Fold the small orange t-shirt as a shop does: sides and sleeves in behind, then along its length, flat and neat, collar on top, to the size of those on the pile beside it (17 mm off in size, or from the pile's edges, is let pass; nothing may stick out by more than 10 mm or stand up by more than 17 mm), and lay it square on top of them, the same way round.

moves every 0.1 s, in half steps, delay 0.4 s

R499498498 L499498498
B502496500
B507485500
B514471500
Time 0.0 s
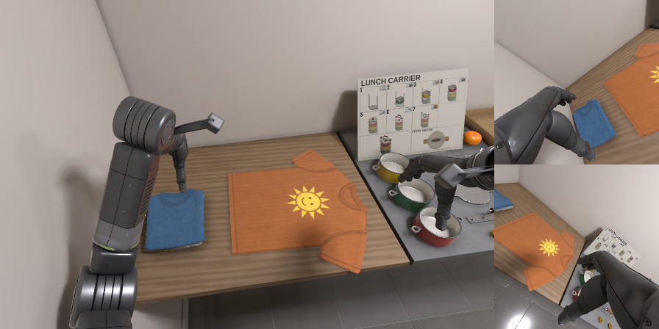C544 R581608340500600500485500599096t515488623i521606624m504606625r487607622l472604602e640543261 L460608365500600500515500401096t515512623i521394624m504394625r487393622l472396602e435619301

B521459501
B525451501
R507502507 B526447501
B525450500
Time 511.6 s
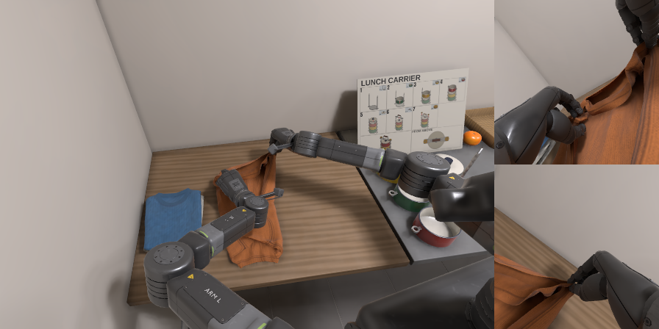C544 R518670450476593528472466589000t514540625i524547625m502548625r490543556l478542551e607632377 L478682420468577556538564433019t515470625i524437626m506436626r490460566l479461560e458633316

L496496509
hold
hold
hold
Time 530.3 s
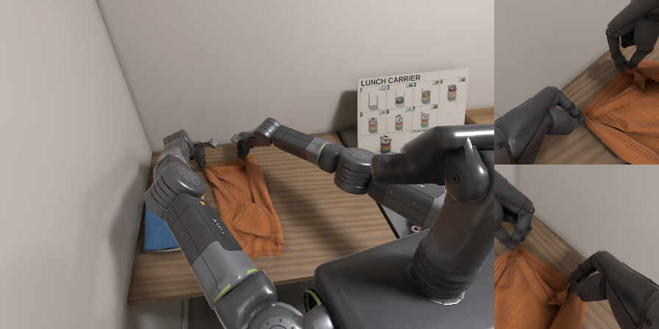C544 R489681456481598502461491592000t516541624i525553626m505553625r490542558l478541554e566627378 L451681443507600500499500400000t513456624i523454624m509446628r490457556l478458551e460607347

R500486496503500501500r500500502l500500501
R500482496504500502500r500500502
R501478494504500502500
R505476492r500499501
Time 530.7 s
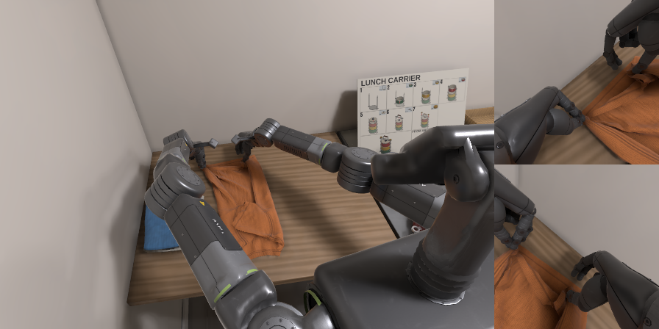C544 R489681455480598503461490592027t515526624i524568625m506568625r490541563l479539559e568628379 L451681443507600500499500400000t513456624i523454624m509446628r490457556l478458551e460608347

R507472489503500501500e528488518
R508472486504500502500e533486522
R510468482504500502500
R512466481504500502500
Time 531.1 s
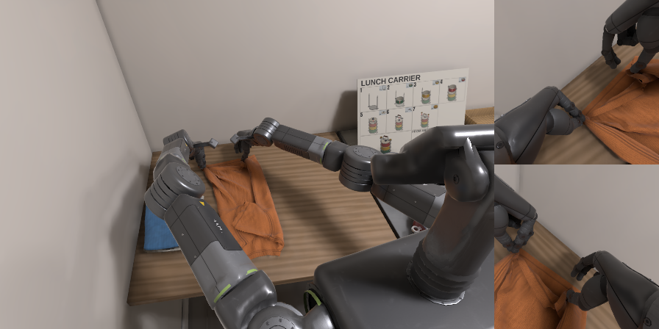C544 R488678455479598505461487591026t515526624i524567625m507567625r490541565l478539560e569628381 L451681443507600500499500400000t513456624i523454624m509446628r490457556l478458551e460607347

R513460480
R513462480504500502500
R510474486
R507488493
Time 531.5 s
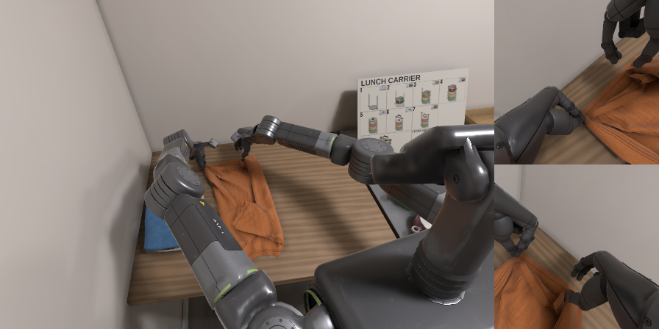C544 R488674454478597507461485591026t515526624i524567625m507567625r490540566l478539560e576625385 L451681443507600500499500400000t513456624i523454624m509446628r490457556l478458551e460607347

hold
hold
hold
hold
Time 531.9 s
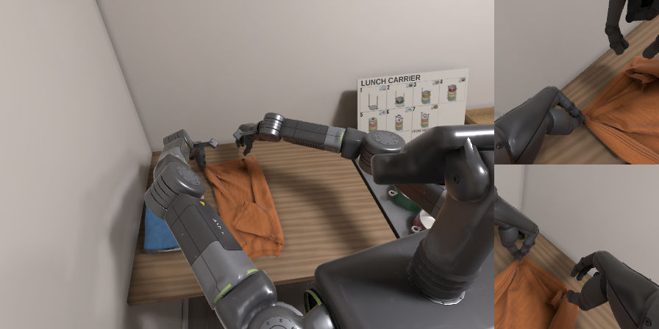C544 R491667450477597509462482591026t515526624i524567625m507567625r490540566l478539560e583623388 L451681443507600500499500400000t513456624i523454624m509446628r490457556l478458551e460608347

R502496499
R500496500
hold
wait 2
R501498494502500503500
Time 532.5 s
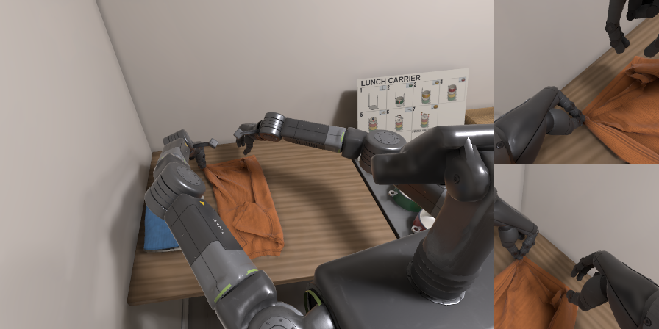C544 R491667450477597509462482591026t515526624i524567625m507567625r490540566l478539560e583623389 L451681443507600500499500400000t513456624i523454624m509446628r490457556l478458551e460608347

R498498489506498506500
R498502485509498511500
R496504482511498514500
R495508480511498517500
R492512479511496517500
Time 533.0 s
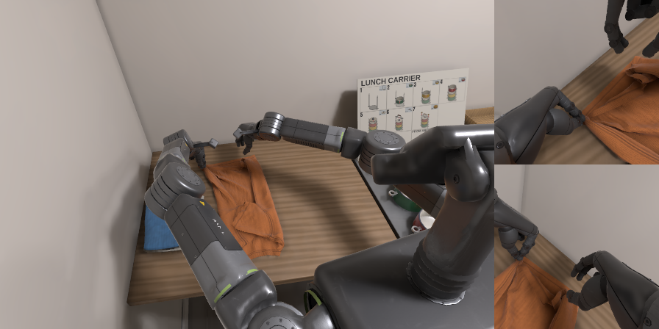C544 R490667450477597509462482591026t515526624i524567625m507567625r490540566l478539560e583623388 L451681443507600500499500400000t513456624i523454624m509446628r490457556l478458551e460608347

R490516480509496515500
R490520480508498514500
R489522483507498512500e502522496
R489524486505498509500e496520493
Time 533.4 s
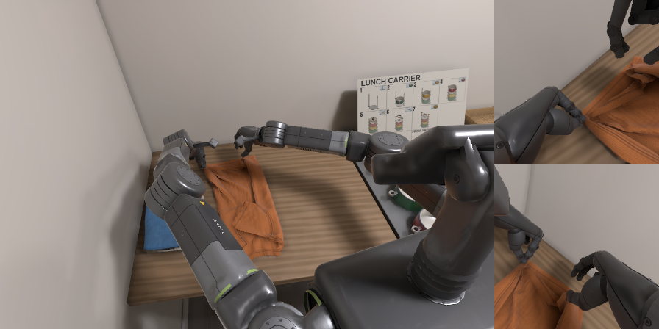C544 R489668448469594515463473589026t515526624i524567625m507567625r490540566l478539560e588626390 L451681443507600500499500400000t513456624i523454624m509446628r490457556l478458551e460608347

R489526490
R490528492501500502500
R492530495
R493532497
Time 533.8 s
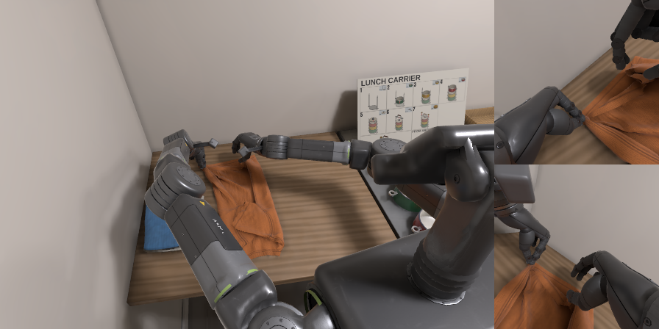C544 R486672445460589520464465586026t515526624i524567625m507567625r490540566l478539560e590631390 L451681443507600500499500400000t513456624i523454624m509446628r490457556l478458551e460608347

R495530496
R496522498
R501512497
hold
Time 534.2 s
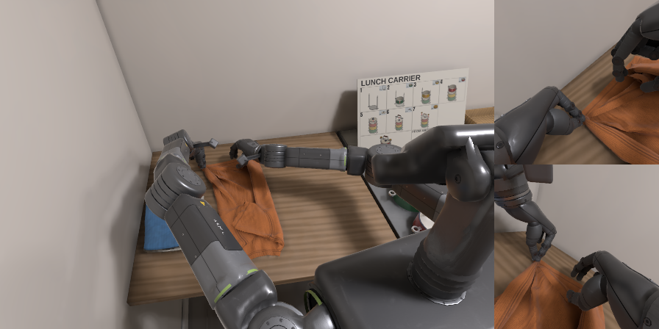C544 R484676443458588521464463586026t515526624i524567625m507567625r490540566l478539560e588635388 L451681443507600500499500400000t513456624i523454624m509446628r490457556l478458551e460608347

hold
hold
R502498503
R503500508
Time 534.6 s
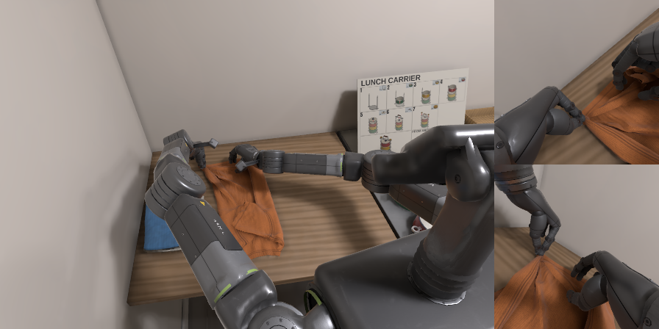C544 R482683443458588521464463586026t515526624i524567625m507567625r490540566l478539560e586638387 L451681443507600500499500400000t513456624i523454624m509446628r490457556l478458551e460608347

R502500511501500502500
R501500513
R501500516
R500500519
R499500522
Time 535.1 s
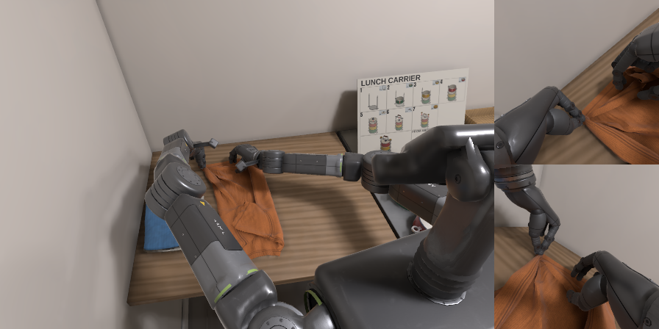C544 R482683444458588521464463586026t515526624i524567625m507567625r490540566l478539560e586638386 L451681443507600500499500400000t513456624i523454624m509446628r490457556l478458551e460608347

R500498523
R499498522t499500500
R501498521t498500500
R501498516
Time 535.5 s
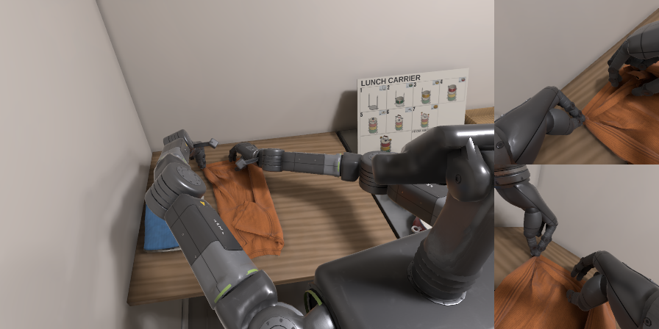C544 R482683447457588521464462585026t516527624i524567625m507567625r490540566l478539560e584638386 L451681443507600500499500400000t513456624i523454624m509446628r490457556l478458551e460608347

R500498512
hold
hold
hold
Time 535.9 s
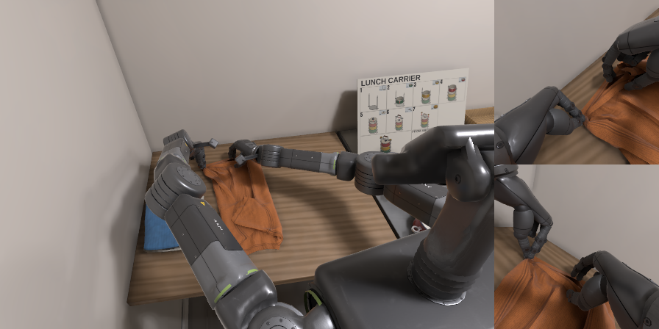C544 R481683452458588521464463586025t516527624i524567625m507567625r490540566l478539560e580637384 L451681443507600500499500400000t513456624i523454624m509446628r490457556l478458551e460608347

hold
R503496498 L502496499
R503492498 L501496502501500502500e498516501
R503488498 L500496504
R502484496 L499496506503500501500
R502482496 L498494508
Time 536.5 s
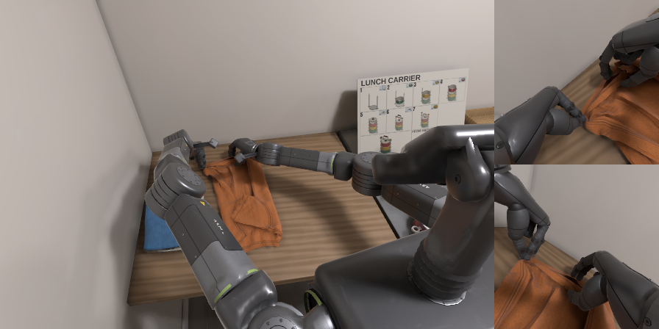C544 R481683453458588521464462586025t515527624i524567625m507567625r490540566l478539560e579636384 L451681443507600500499500400000t513456624i523454624m509446628r490457556l478458551e460608347

R502480496t501500500 L501492509
R502478496e501484506 L501492509503500501500
R502476496 L501490509
R505476497 L501490509503498501500
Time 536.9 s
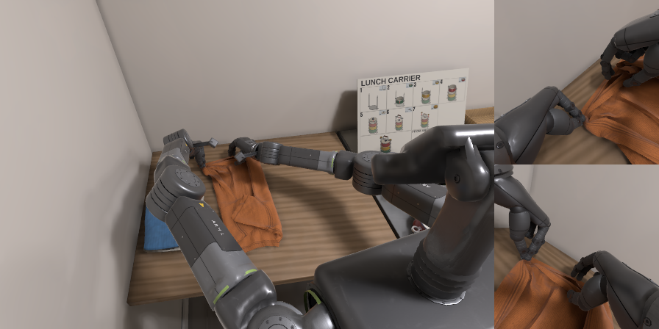C544 R481682453458588521464462585025t514527624i524567625m507567625r490540566l478539560e579636384 L450681445507600501499501400000t514456624i523454624m509446628r490457556l478458551e460610347

R505476497 L502488511503498501500e511522507
R511472498499500498500 L506486510503500501500e513522506
R517470501 L510484508503500501500e511514507
R529468501496500498500 L515478509503502501500e516502507
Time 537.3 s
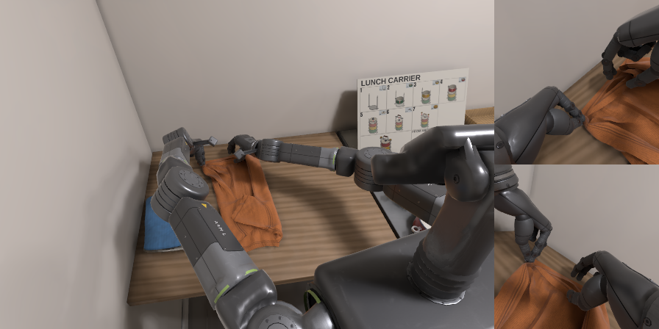C544 R481678453458588521464462585025t515527624i524567625m507567625r490540566l478539560e580633385 L450680447507600502499502400000t514456624i523454624m509446628r490457556l478458551e462612348

R540470504493500497500 L522476510504502500500e514496508
R545470505492500495500 L528474511e514492508
R546472507492500495500 L530474510503500501500e513490506
R544478506492500495500 L529482508503502501500
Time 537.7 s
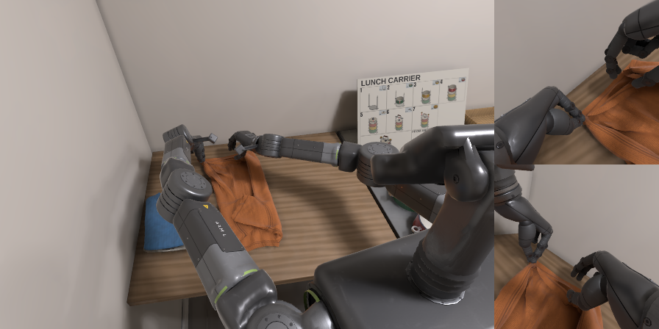C544 R482674453458588521464463586025t515527624i524567625m507567625r490540566l478539560e582631387 L450678449507600504500504400000t514456624i523454624m509446628r490457556l478458551e463614349

R541482505492500495500 L529484508
R537486503492500495500 L529488508503502501500
R535486504494500494500 L529488508
R532488506495500496500 L528490506503500501500
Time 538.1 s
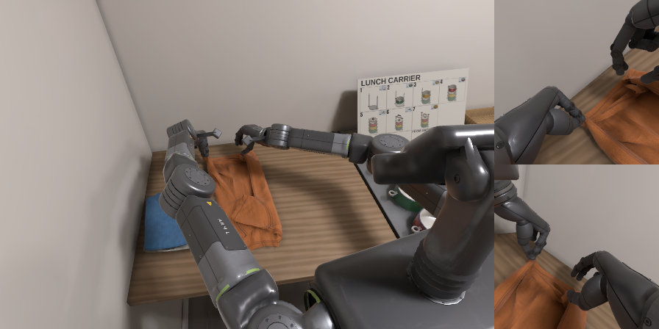C544 R490669454461590517463467587025t515527624i524567625m507567625r490540566l478539560e590627390 L454674452507600506499506400000t513456624i523454624m509446628r490457556l478458551e465612350

R529490505495500496500 L529492505504500500500
R529492505495500496500 L526492505504502500500
R525492503495498496500 L525492503
R523494502 L524494504
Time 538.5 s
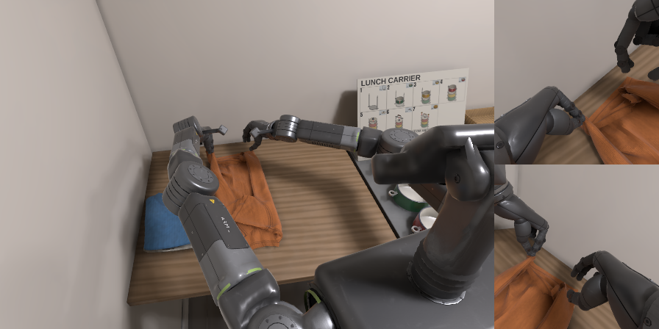C544 R497666455464592513462473589025t515527624i524567625m507567625r490540566l478539560e595624392 L459672455507600507497507400000t513456624i523454624m509446628r490457556l478458551e467611351

R521496503498500497500 L523496502
R518496503498500497500 L518496503502500499500
R514496503 L514496500
L511496498
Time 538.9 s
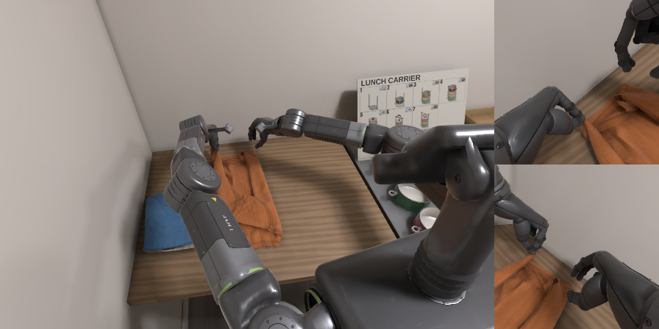C544 R502665457466594510461477589025t515527624i524567625m507567625r490540566l478539560e599623393 L464671456507599509497510401000t513456624i523454624m509446628r490457556l478458551e468609352

hold
R502498496 L502498496501500502500
hold
hold
